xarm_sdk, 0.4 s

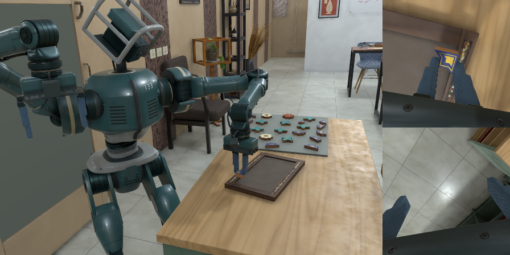R 412 -290 1154, 0 0 -100, 0 100 0, 110. L 369 278 861, 1 -1 -100, -90 -43 -1, 21. Base. Camera 1202 -369 1384, -83 46 -32, 50 87 -5
right.set_servo_cartesian([412.4, -290.4, 1153.6, 180.0, 0.0, -180.0])
right.set_gripper_position(850)
left.set_servo_cartesian([369.2, 278.0, 860.7, -179.6, -0.7, -64.7])
left.set_gripper_position(166)
base.move(0.0, 0.0, 0.0)

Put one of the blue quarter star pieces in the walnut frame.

right.set_servo_cartesian([412.6, -290.6, 1153.7, 180.0, 0.0, -180.0])
left.set_servo_cartesian([367.3, 278.8, 854.5, -179.4, -0.7, -64.9])
left.set_gripper_position(0)
base.move(-0.1, -0.1, 0.0)
